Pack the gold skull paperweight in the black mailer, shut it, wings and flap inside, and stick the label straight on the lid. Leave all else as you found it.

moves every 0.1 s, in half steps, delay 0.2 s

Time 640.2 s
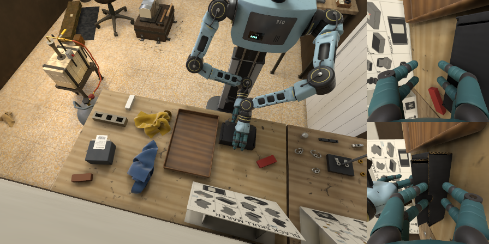C564 R574751371481544412510590542027t519492628i519536631m481536631r481493629e515704439 L570745334484564425514576563037t519527631i519474631m481473631r481527631e639662373

R503498511489500503500 L511494541508500498500
R503498511492500502500 L512492547522498494500
R505498512494500503500 L513492549535498492500
R503500511495500501500 L512494551543500490500r500505501
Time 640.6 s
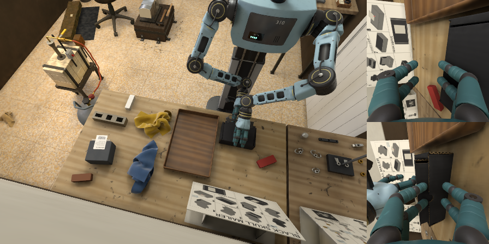C564 R575750373480538410509592537028t519491629i519536631m481536631r481491630e515705440 L571743341485570430515572568038t519528631i519473631m481473631r481528631e641661372

R504500514 L512498547548500489500
R504498516497500501500 L510502543551500488500
R504494521 L507508532547500491500t500501501r500505501
R505490524 L505512524542500492500
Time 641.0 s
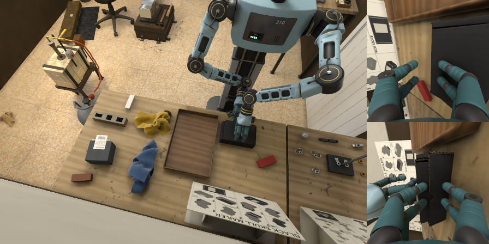C564 R575750375480536409508593535028t519491629i519536631m481536631r481492630e516706441 L573743349490586450519551584037t519527631i519473631m481473631r481527631e644656371

R505488526 L504518516534500494500
R508486530r500498501 L503520511526500495500t500504501
R508486530 L501520505518500497500r500508501
R507486527 L501510503511500497500t500504500
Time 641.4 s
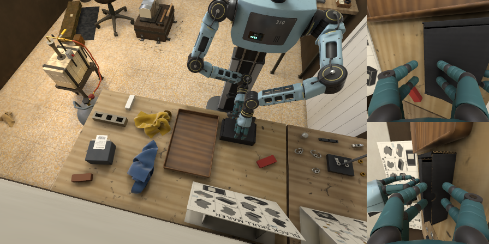C564 R576748379480536409508593535028t519491629i519536631m481536631r481491630e515706443 L574746352494595470520531593036t519526631i519473631m481473631r481527631e645657371

R504490521 L500496500508500498500
R504494514 L500482496508500498500
R502498508 L499466490508500498500t500501500r500503500
L498456487511500497500t500498500r500497500
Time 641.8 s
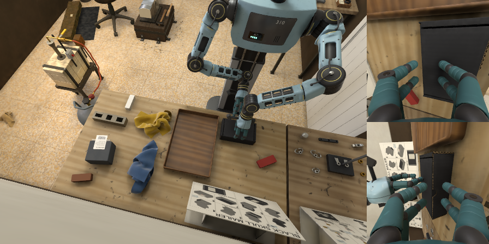C564 R577746383480536409508593535028t519491629i519536631m481536631r481491630e515707444 L574745352495597477521523595040t519529631i519473631m481473631r481532632e644658371

L497462489510500499500r500495499
L500474493
L499486497503500499500
Lr500498500
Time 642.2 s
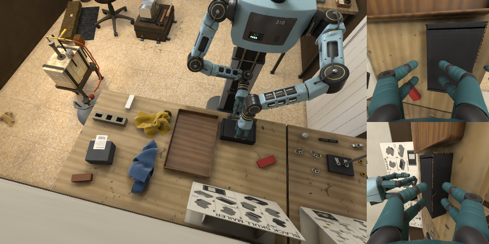C564 R577746383480536409508593535028t519491629i519536631m481536631r481491630e515707444 L573739350496598482521518596038t519528631i519473631m481473631r481529631e645655371

L502498501
hold
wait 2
R484490504t499487503i500486500m500486500r500487501 L508488486503510499500t500495500i500505500m500505500r500495500
R462482506 L515474470504524498500
